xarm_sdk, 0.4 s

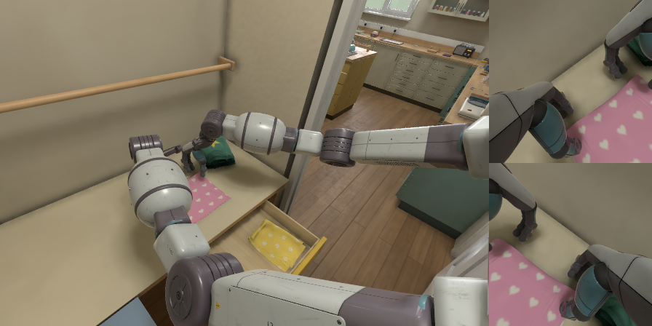R 844 -102 844, -22 3 -97, 97 7 -22, 57, tips 21 20 153, 30 97 154, 6 97 154. L 851 89 845, -23 0 -97, -96 14 23, 56, tips 21 -20 153, 30 -96 154, 6 -96 154. Base. Camera 226 414 1526, 46 -64 -61, -75 -65 12
right.set_servo_cartesian([844.0, -102.0, 843.8, -167.2, -2.3, 93.6])
right.set_gripper_position(404)
right.move_thumb(21.1, 19.7, 153.1)
right.move_index(30.0, 96.7, 154.3)
right.move_middle(6.0, 96.7, 154.1)
left.set_servo_cartesian([850.5, 88.9, 845.3, 166.7, -2.1, -97.8])
left.set_gripper_position(401)
left.move_thumb(21.5, -19.8, 152.9)
left.move_index(30.2, -96.2, 154.3)
left.move_middle(6.1, -96.4, 154.3)
base.move(0.0, 0.0, 0.0)

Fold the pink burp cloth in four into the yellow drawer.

right.set_servo_cartesian([838.0, -103.2, 865.6, -170.1, -2.3, 99.8])
right.set_gripper_position(403)
right.move_thumb(21.1, 19.5, 153.3)
right.move_index(30.1, 97.2, 154.3)
right.move_middle(5.9, 97.5, 154.1)
left.set_servo_cartesian([851.6, 90.6, 867.9, 169.4, -2.2, -104.2])
left.set_gripper_position(399)
left.move_thumb(21.3, -20.0, 152.8)
left.move_index(30.2, -95.9, 154.3)
left.move_middle(6.1, -95.6, 154.2)
base.move(0.0, 0.1, 0.0)
